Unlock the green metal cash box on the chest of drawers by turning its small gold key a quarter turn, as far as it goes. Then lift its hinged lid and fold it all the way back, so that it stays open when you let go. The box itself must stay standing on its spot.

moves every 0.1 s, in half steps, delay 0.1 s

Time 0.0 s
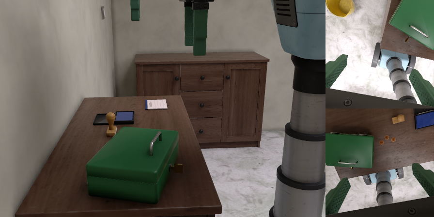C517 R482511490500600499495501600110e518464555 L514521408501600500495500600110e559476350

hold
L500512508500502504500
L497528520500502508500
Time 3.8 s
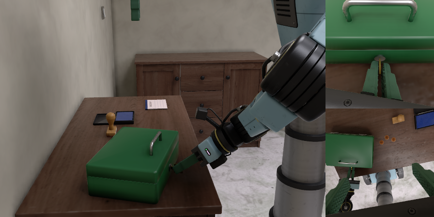C517 R482511490500600499495501600110e518465555 L507601442425563519541523588008e549525370

L504502498423564520500e494494504
L506502500421566518497e500500500
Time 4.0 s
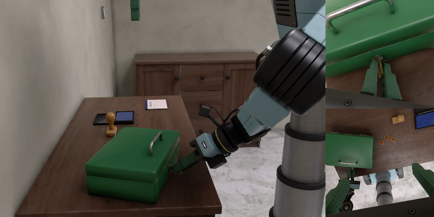C517 R482511490500600499495501600110e518464555 L507601441423562517558555560010e547524371

L506502504421568516497e496496502
L504504506423568516497e494494502
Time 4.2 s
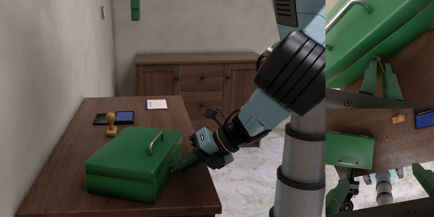C517 R482511490500600499495501600110e518465555 L507601441423562517564572526013e547524372

L504504504435558513497e498496498
L504502504449546510500e500498498
